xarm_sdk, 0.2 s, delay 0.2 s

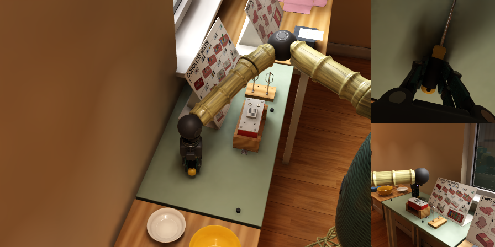R 733 -25 33, 0 -4 -100, -93 -36 1, 31. Base. Camera 286 888 1393, 31 -60 -74, -91 -42 -4
arm.set_servo_cartesian([733.3, -24.6, 32.9, 179.3, -2.2, -68.8])
arm.set_gripper_position(238)
base.move(0.0, 0.0, 0.0)

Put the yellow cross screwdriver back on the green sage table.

arm.set_servo_cartesian([732.9, -23.7, 16.4, 179.5, 1.4, -68.8])
arm.set_gripper_position(197)
base.move(0.1, 0.0, 0.0)
